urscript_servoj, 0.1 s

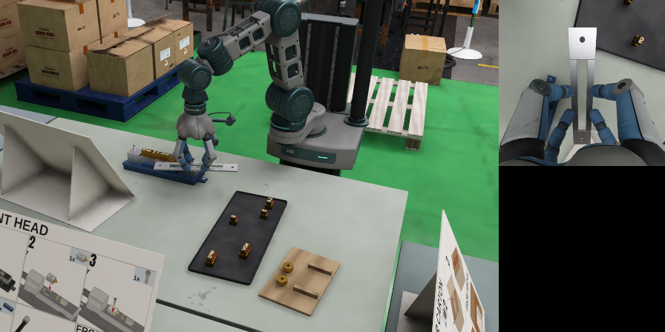R joints 7 31 6 117 0 58 -11, 480 -218 967, 0 0 -100, 89 -46 0, 46, tips 0 -32 156, 33 0 156, 0 33 156, -32 0 156. Torso joints 583. Base. Camera 1657 306 1703, -83 -26 -50, -32 95 4
servoj([0.1222, 0.5425, 0.0985, 2.0379, -0.0085, 1.0069, -0.1845])
rq_move(181)
set_thumb([0.000, -0.032, 0.156])
set_index([0.033, 0.000, 0.156])
set_middle([0.000, 0.033, 0.156])
set_ring([-0.032, 0.000, 0.156])
set_torso([0.583])
set_base([0.000, 0.000, 0.0000])

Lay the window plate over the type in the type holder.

servoj([0.2084, 0.5896, 0.1050, 2.0268, 0.0045, 1.0070, -0.1947])
rq_move(205)
set_thumb([0.000, -0.021, 0.152])
set_index([0.016, 0.000, 0.149])
set_middle([0.000, 0.015, 0.149])
set_ring([-0.014, 0.000, 0.149])
set_base([0.000, 0.000, -0.0002])
